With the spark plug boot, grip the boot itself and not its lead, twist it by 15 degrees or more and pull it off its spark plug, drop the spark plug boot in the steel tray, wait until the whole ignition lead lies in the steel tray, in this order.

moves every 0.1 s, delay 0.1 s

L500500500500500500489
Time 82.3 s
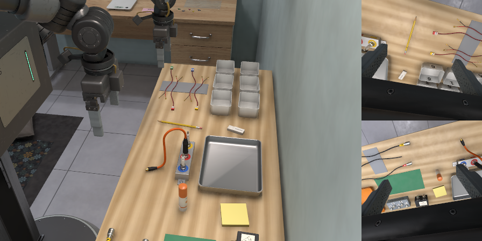C537 R457632426500600500516500599110e404541389 L487656543500600500516500599110e449581591

L502502494500503499500
L504506484499507496478e503494491
L508511472498512494500e503487484
L510515463498516491486e507490481
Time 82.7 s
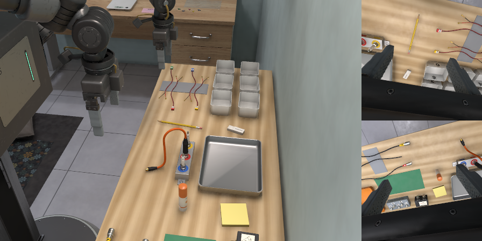C537 R457632426500600500516500599110e404541389 L488658537504600499525500597088e450579587

L512518458497519490500e513500481
L513519456495522489489e515508485
L514520456493524489500e515514489
L513521457492524489490e515518492
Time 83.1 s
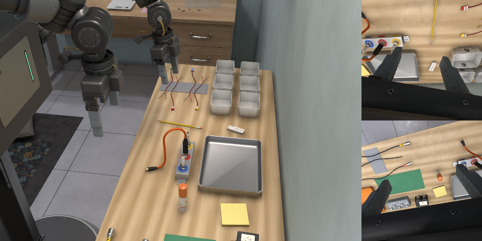C537 R457632426500600500516500599110e404541389 L494666520517598490553500585065e456580580

L512521458491525489500e514522496
L511520460490526489489e512524500
L510520463489526490500
L509519467488525492500
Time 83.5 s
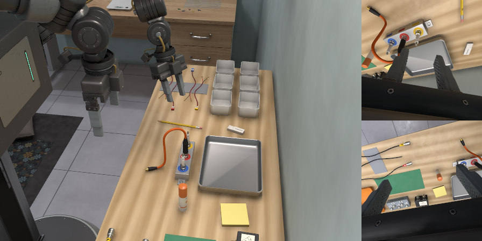C537 R457632426500600500516500599110e404541389 L498675503524592470579500561044e462590579

L508518473488524493500
L507517478489523494500
L504513483490519495500
L502509488492514497497
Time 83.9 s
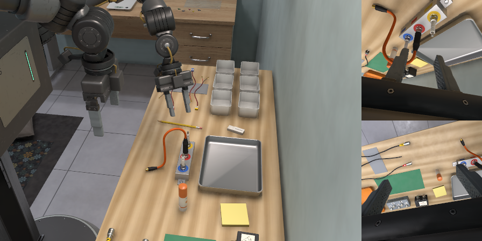C537 R458632426500600500516500599110e404541389 L501682493518585450594500533044e464602582

L501505494495508498497
L500503498498504499497
L500501500499501500500
L500500500
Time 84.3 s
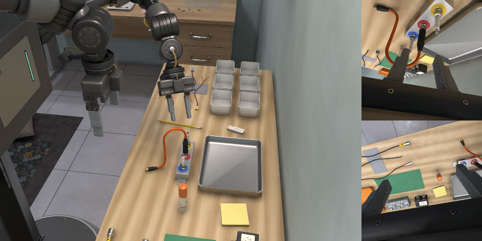C537 R457632426500600500516500599110e404541389 L501683492515582445597500526041e465605583

hold
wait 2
L502510493
L504522485e511510483
L505532479
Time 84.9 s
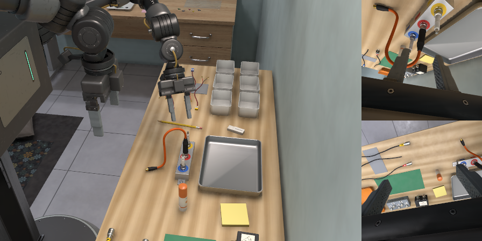C537 R457632426500600500516500599110e404541389 L501686490515582445597500526041e467607580

L506534477500500500494
L505531478
L504526482500500499489
L503519487
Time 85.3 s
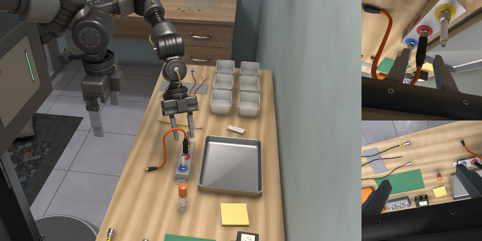C537 R458632426500600500516500599110e404541389 L504699481514582445597500526030e472616571

L502514491
L501507495
hold
hold
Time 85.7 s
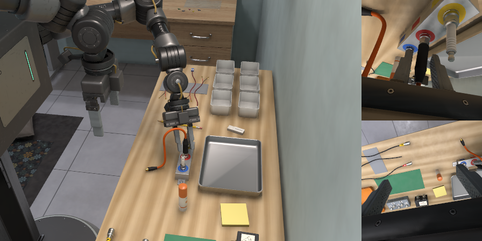C537 R458632426500600500516500599110e404541389 L505704478515582445597500526030e473618568

L499499500500500500470
hold
hold
hold
L500500500
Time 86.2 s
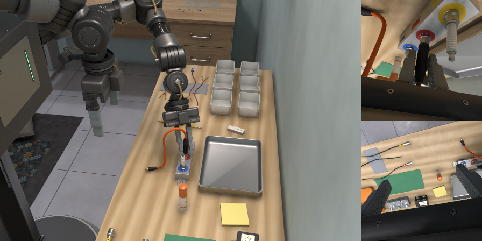C537 R457632426500600500516500599110e404541389 L504704478515582445597500526017e473618568

hold
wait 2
L500500500500505500500
L499500500500511500500e501496495
L499500500500517500500
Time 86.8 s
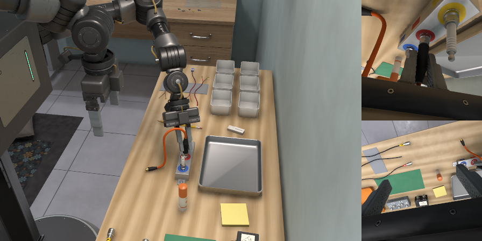C537 R457632426500600500516500599110e404541389 L504704478512582444598500522017e473618568

L499500500500519500500
L499500500500520500500
L499500500500520500500
L499500500500518499500
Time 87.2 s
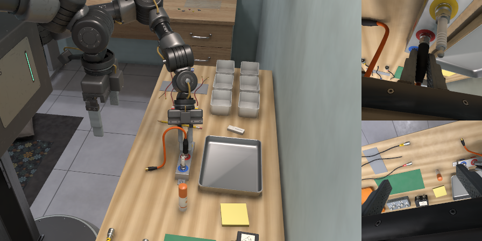C537 R457632426500600500516500599110e404541389 L504704478496582442600501495017e474617564

L499500500500514499500
L500497500500509499500
L500495500
L500492500
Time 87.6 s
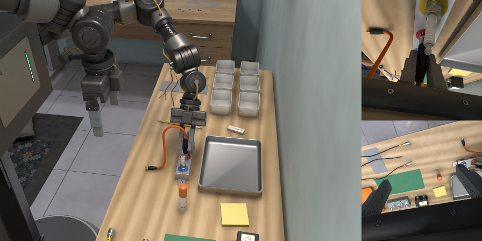C537 R458632426500600500516500599110e404542389 L503704478487582444597500478017e475616561

L500489500
R498499500 L500486500
L500484500
L500483500
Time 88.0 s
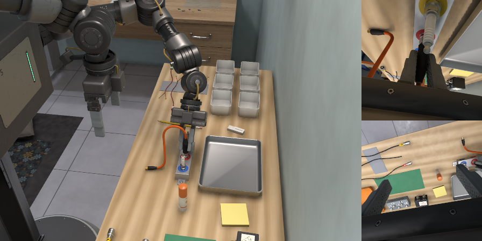C537 R458632426500600500516500599110e403542389 L503703478486582445597501477017e475615560

L500483500
L501477502
L501478502e497485504
L501483502
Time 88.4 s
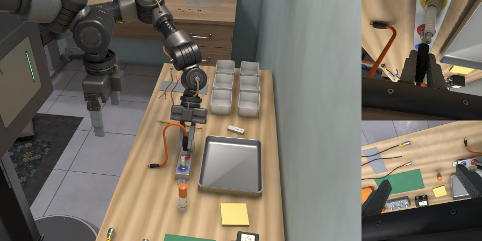C537 R458632426500600500516500599110e404541389 L503698478486582444597500477017e474611562

L501494502
L500503501
L500502500
hold
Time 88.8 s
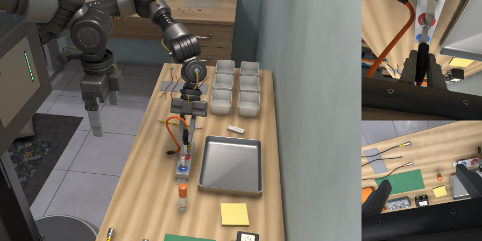C537 R458632426500600500516500599110e404542389 L504695478487582444597500477017e474610562

hold
hold
hold
hold
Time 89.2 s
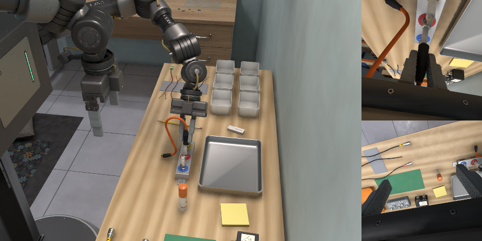C537 R457632426500600500516500599110e404542389 L504695478487582444597500477017e474610562

hold
hold
hold
L499488500
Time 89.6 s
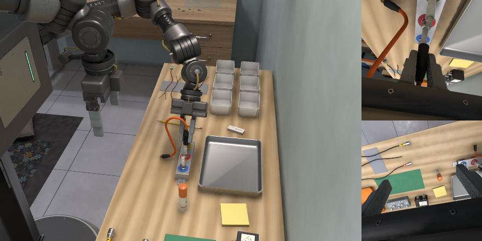C537 R457632426500600500516500599110e404542389 L504695478487582444597500477017e474610562

L500476500501501500500
L500470502507506498500
L500475503512511497500
L501477503516515495500
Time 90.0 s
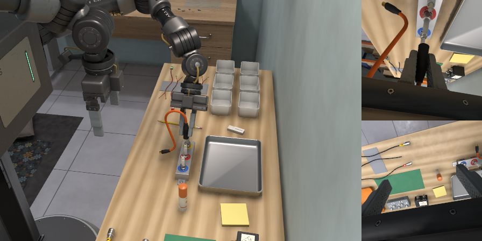C537 R457632426500600500516500599110e404541389 L504686479486585449596499472017e473600557

L503477504517517494500
L506477504518517492500e494469455
L509477504517517491500e493475455
L512477502516518490500e491478454
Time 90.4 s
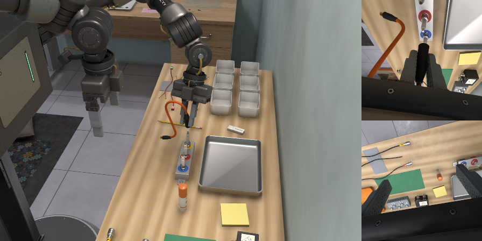C537 R457632426500600500516500599110e404541389 L505677480486595474587500451017e470587540

L515479500516518489500e490483454
L519481498515517488500e491490454
L522484497514517487500e492496458
L525487496514517486500e492501461
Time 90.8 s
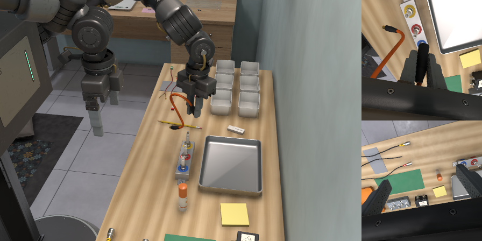C537 R457632426500600500516500599110e404541389 L512668480498600497572499431017e467582522

L527491495513517485500e493503465
L528494493512517485500e493504470
L529496492510518484500e496504478
L529497492509518483500e500507487
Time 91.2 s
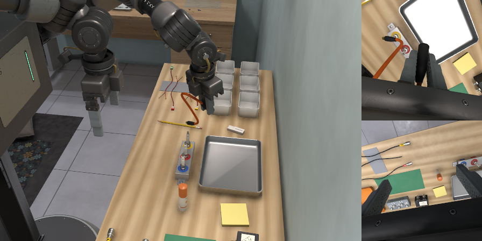C537 R457632426500600500516500599110e404541389 L523665478519597512553500415017e464584510

L529498491508517483500e501508494
L528498491507517482500e503507499
L527499489506518482500e505507504
L527500488505518481500e505505508
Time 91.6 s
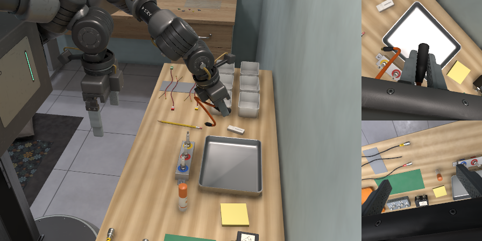C537 R457632426500600500516500599110e404541389 L535664474545588515531500405017e465587509

L528502488503516482500e507509509
L534509486502511488500e510527501
L539519485500505495500e511546486
L536529488e508552477
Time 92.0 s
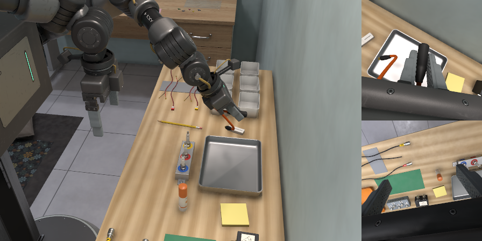C537 R457632426500600500516500599110e404541389 L547666469563577508512500401017e468597508

L528533491500500499500e503551478
L516529494e501541484
L508523498
L503513500
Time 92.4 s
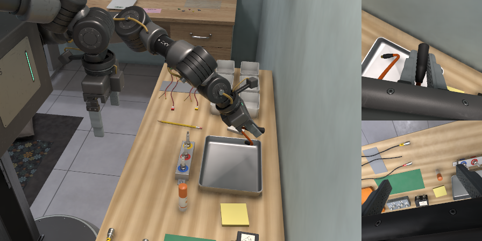C537 R458632426500600500516500599110e404541389 L557678465563577508512500401017e469614500

hold
hold
hold
hold
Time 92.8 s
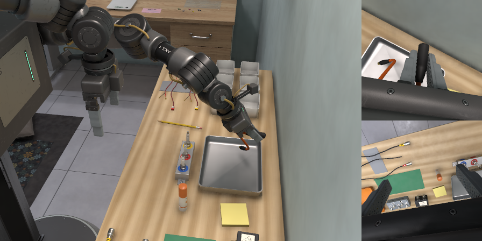C537 R457632426500600500516500599110e404541389 L558680465564577508512500401017e469615500

hold
hold
hold
hold
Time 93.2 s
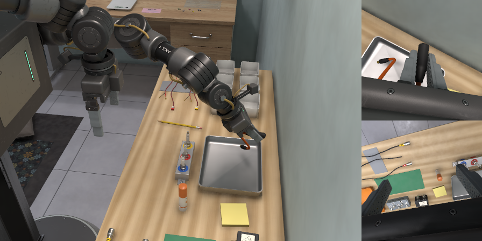C537 R457632426500600500516500599110e404541389 L558680465564577508512500401017e469615500

hold
hold
hold
hold
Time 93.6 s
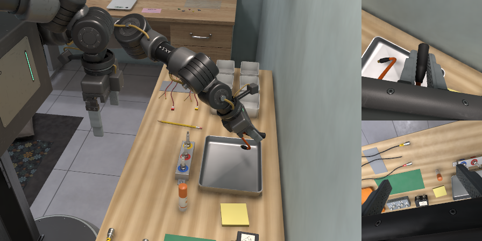C537 R457632426500600500516500599110e404541389 L558680465564577508512500401017e469615500

hold
L500512500
L499525500
L496538500
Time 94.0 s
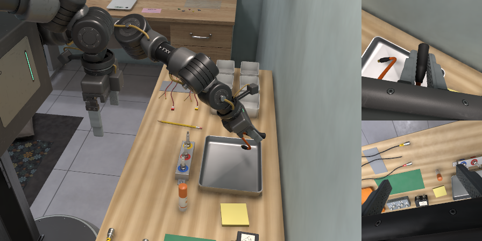C537 R457632426500600500516500599110e404541389 L557683465564577508512500401017e469618500

L495544500
L491548499
L488546498
L485542498
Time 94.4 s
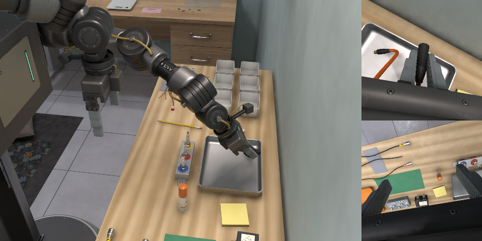C537 R457632426500600500516500599110e404541389 L555701465564577508512500401017e470629500

L486536498
L488527499
L491518499
L495508500
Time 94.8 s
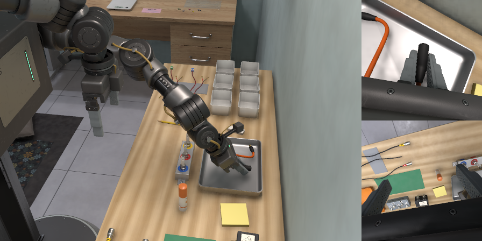C537 R457632426500600500516500599110e404541389 L550715464564577508512500401017e469636501

L498503500
hold
hold
L500499500500500500516
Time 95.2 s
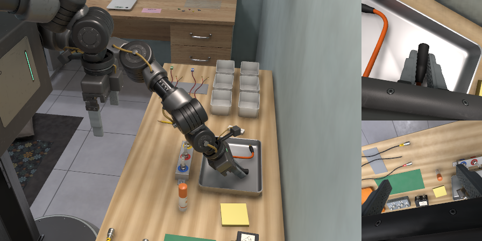C537 R457632426500600500516500599110e404541389 L549716464564577508512500401017e469636501

hold
hold
hold
hold
hold
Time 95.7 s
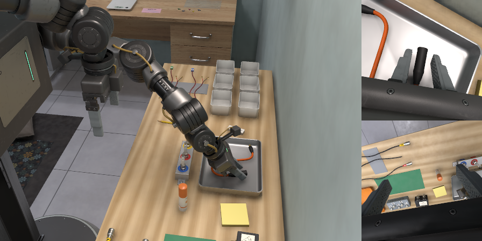C537 R457632426500600500516500599110e404541389 L549716464564577508512500401033e469636501

L497496500
L492490499
L486479499
L482468498
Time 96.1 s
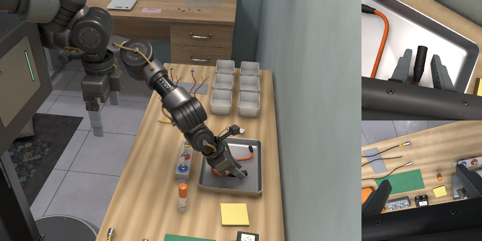C537 R457632426500600500516500599110e404541389 L547714464564577508512500401033e471631504

L480459497500500500509
L482456497
L486455498500500500526
L489457499
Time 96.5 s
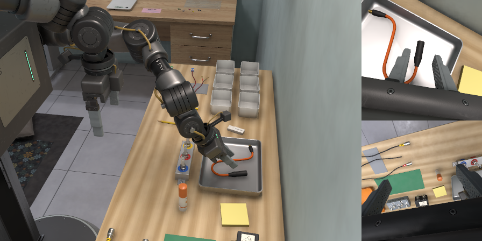C537 R457632426500600500516500599110e404541389 L539697463564576508512500401049e473618509

L492462499500500501521
L495468500e497475500
L497477500
hold
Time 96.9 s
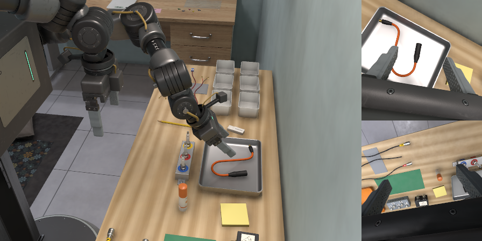C537 R457632426500600500516500599110e404541389 L536682463564577507512500401077e472608511

L499498500
hold
hold
hold
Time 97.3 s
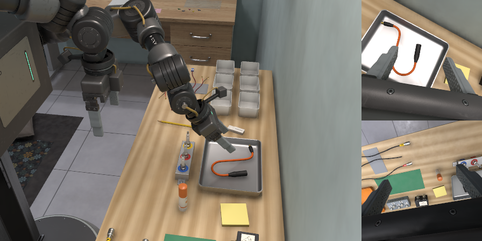C537 R457632426500600500516500599110e404541389 L536681463564577507512500401077e472607511

hold
hold
hold
hold
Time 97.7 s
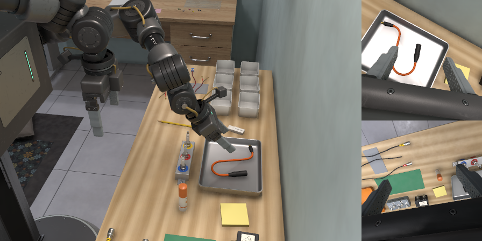C537 R457632426500600500516500599110e404541389 L536681463564577507512500401077e472607511

hold
hold
hold
hold
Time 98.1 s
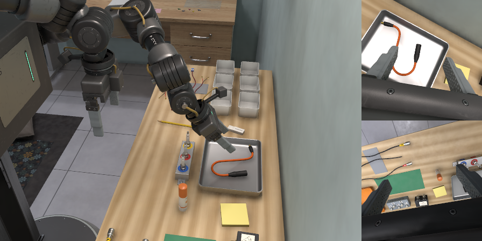C537 R457632426500600500516500599110e404541389 L536681463564577507512500401077e472607511

done
